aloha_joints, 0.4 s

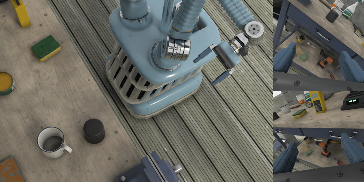R joints -2 -45 -16 127 42 49 112, 325 -272 941, 81 56 -18, 54 -83 -15, 94. L joints 57 -43 -29 108 51 82 116, 148 474 967, 95 9 -30, 20 -90 39, 94. Torso joints 248. Camera 760 929 2226, -25 -36 -90, -86 51 3
[1.003, -0.751, -0.503, 1.889, 0.889, 1.431, 2.028, 1.00, -0.037, -0.785, -0.274, 2.208, 0.739, 0.856, 1.956, 1.00, 0.248]

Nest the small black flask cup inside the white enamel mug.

[0.941, -0.790, -0.286, 2.132, 1.202, 0.997, 1.719, 1.00, -0.037, -0.784, -0.274, 2.207, 0.739, 0.857, 1.956, 1.00, 0.248]
